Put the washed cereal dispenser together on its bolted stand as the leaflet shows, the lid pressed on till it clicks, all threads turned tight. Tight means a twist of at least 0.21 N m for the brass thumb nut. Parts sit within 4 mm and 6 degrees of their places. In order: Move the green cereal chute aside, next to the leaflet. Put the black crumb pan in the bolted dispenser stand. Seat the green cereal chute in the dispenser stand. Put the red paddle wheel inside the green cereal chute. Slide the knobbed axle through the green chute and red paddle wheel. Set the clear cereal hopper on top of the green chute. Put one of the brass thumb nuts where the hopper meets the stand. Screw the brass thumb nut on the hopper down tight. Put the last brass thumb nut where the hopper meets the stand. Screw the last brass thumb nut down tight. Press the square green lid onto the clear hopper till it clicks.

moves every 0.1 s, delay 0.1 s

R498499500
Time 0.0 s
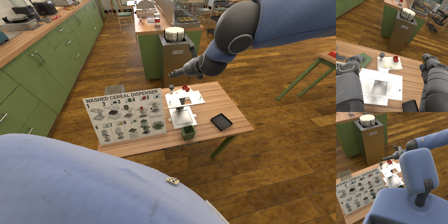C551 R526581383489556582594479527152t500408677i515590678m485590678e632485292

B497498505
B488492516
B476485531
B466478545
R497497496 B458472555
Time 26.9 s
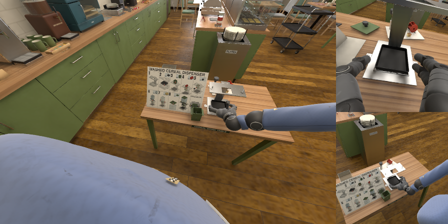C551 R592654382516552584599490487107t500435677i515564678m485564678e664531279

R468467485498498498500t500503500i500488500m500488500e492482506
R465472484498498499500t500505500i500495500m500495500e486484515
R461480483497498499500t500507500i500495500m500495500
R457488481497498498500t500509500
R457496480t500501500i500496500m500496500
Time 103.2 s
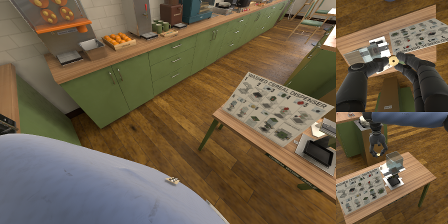C551 R690556333501600498462502593015t500481675i515520677m485517676e651461230

R502523496500519499500
R506535494500526500500
R508540493501530499500e522527496
R506542493501531498500e521527495
R504540493501531498500e521529497
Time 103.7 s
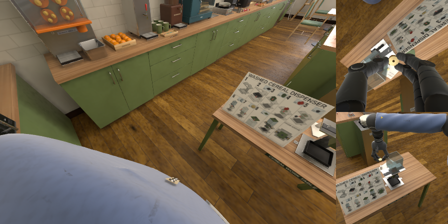C551 R693573331502600497505502600015t500481675i515520677m485517676e659470227

R504540494501532499500t500515494i500483493e520530498
R505540494501532499500
R505539494501530498500
R505534494501527498500
R505525494500520499500
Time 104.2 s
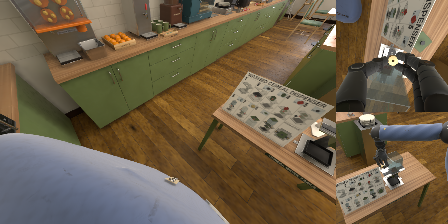C551 R697598327503600496564501577015t500481675i515519677m485517676e671488225

R503515495500513499500e506512500
R500507497501507499500e503506500
R499501498501503500500
hold
R499499500500501500500
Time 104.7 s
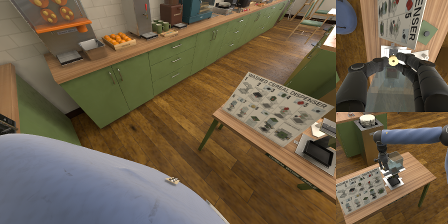C551 R698603326503600496574500567015t500481675i515519677m485517676e673491224

hold
R498498500
hold
hold
R501510499
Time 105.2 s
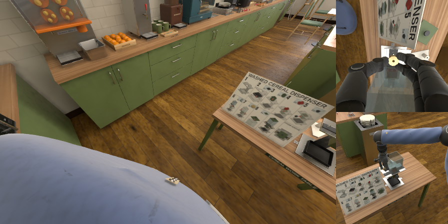C551 R698603326503600496575500567015t500481675i515519677m485517676e673491224

R503522498500499500500
R503526498
R502523499
R500515499e503508504
R499508499
